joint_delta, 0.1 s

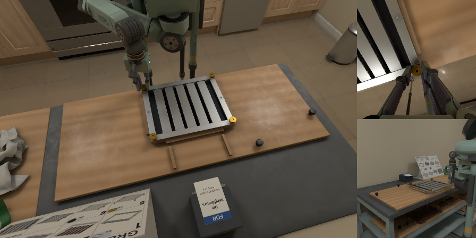R joints 116 109 -59 136 -55 96 48, 440 -177 949, 0 1 -100, -35 -94 -1, 23. Torso joints 585. Base. Camera 1026 -164 1556, -54 12 -84, 24 97 -1

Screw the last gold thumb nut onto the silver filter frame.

R504510496500501496762492 B500500500
